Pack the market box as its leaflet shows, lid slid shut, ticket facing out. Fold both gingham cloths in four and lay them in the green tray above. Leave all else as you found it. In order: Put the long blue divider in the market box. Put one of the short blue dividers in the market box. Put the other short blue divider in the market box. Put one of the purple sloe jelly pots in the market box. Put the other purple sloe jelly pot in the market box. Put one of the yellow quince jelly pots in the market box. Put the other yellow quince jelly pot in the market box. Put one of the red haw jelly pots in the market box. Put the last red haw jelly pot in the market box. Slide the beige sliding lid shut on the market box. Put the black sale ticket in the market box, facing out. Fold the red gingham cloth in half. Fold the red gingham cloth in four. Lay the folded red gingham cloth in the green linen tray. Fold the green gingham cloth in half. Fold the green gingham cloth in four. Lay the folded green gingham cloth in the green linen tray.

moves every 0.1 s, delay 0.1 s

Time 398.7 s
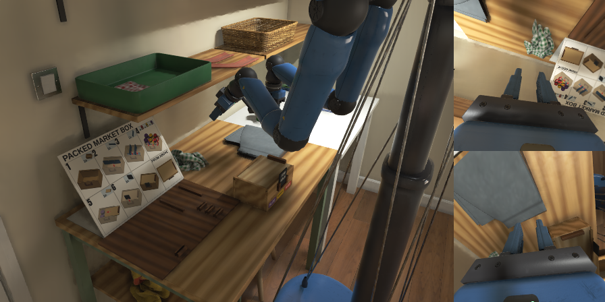C529 R548658602500600500569500427030e601617546 L489641569453577543448515416030e545612471

L500500499500500500500
hold
hold
hold
R500501500 L500501500
R500506500e500506500 L500506500e500506500
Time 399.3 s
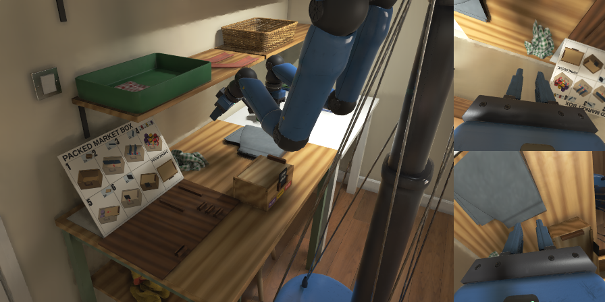C529 R548658602500600500569500427030e601617546 L489641569453577543448515416028e545612471

R500513500e500514500 L500512500e500514500
R500519500e500519500 L500518500e500520500
R500523500e501521499 L500523500e500521499
R500524500e501521499 L500525500e501521499
R500523500e500520499 L500523500e500521499
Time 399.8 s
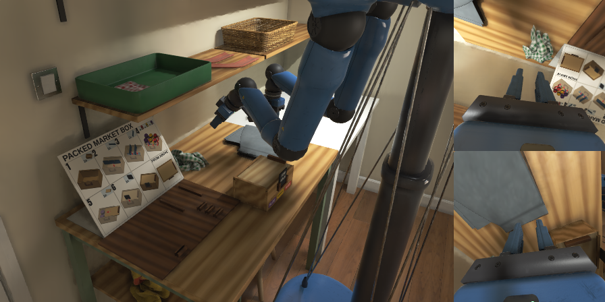C529 R548668602500600500569500427030e602624545 L489651569453577543448515416028e546620471

R500521500e500520500 L500520500e500520500
R500519499e500520500 L500520499e500520500
R500519499e500520500 L500519500e500520500
R500519500e500520500 L500519500e500520500
R500519500e500520500 L501520500e500520500
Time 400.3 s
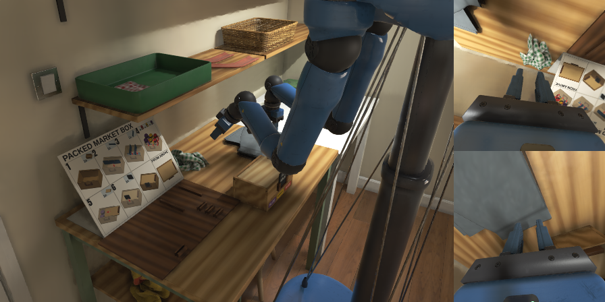C529 R548680602500600500569500427030e602635545 L489663569453577543448515416028e546631470

R500519500e500520500 L501520500e500520499
R501519500e500520500 L500518500e500520500
R501519500e500520500 L500518500e500520500
R500517500e500520500 L500517500e500520500
R500512500e499519501 L500513500e500519501
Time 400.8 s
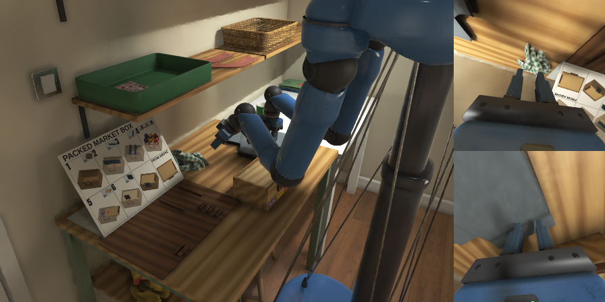C529 R548691602500600500569500427030e602647545 L489674569453577543448515416028e546642470

R500506500
R500501500
hold
hold
hold
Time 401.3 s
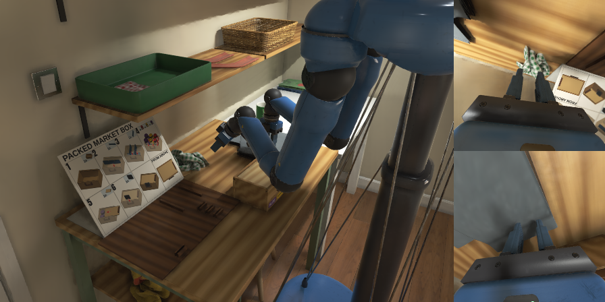C529 R548693602500600500569500427030e601651546 L489676569453577543448515416028e545647471

L498503502501499500503
L495507505502498499497
L492511509503496498500
L490514512504495497496
L489516514506494497500
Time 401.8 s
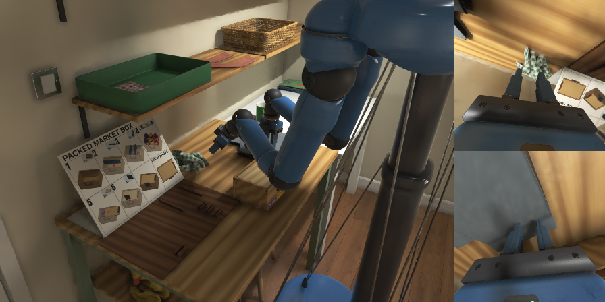C529 R548693602500600500569500427030e601651546 L486680572452576544452519414025e544646472

L490517514506494497500
L492517512506495498500
L494516509507496499500
L497515506507496501500
L499514504508497502500
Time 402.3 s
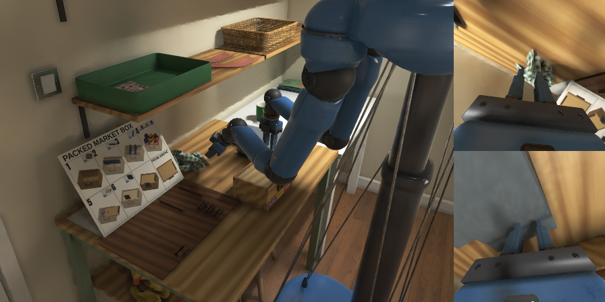C529 R548693602500600500569500427030e601651545 L481689578451573548462531413024e542644477

L501514503508498502500
L501513503506498502500
L500510502505498502500
L500507502503498501500
hold
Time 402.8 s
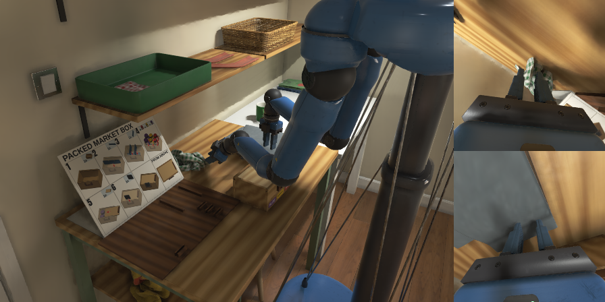C529 R548693602500600500569500427030e601651545 L481696580446565553464540416024e543645476

L501500500501500500500
hold
hold
L498501501
L497503503
